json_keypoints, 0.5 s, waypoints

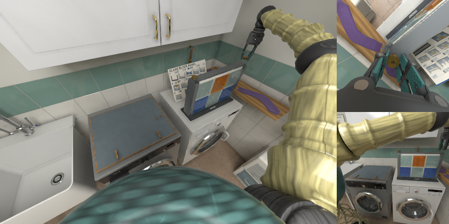R 896 -697 1246, 0 0 -100, 58 81 0, 29. Base. Head -8 48. Camera 128 -13 1589, 66 -9 -75, -14 -99 0
{"arm": {"points": [895.9, -696.9, 1365.8, 882.0, -717.1, 1245.8, 910.4, -677.2, 1245.8]}, "base": [0.0, 0.0, 0.000], "head": [-0.141, 0.841]}

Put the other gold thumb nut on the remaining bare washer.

{"arm": {"points": [899.2, -698.2, 1356.0, 887.1, -713.9, 1236.0, 910.5, -681.5, 1236.0]}, "head": [-0.141, 0.840]}
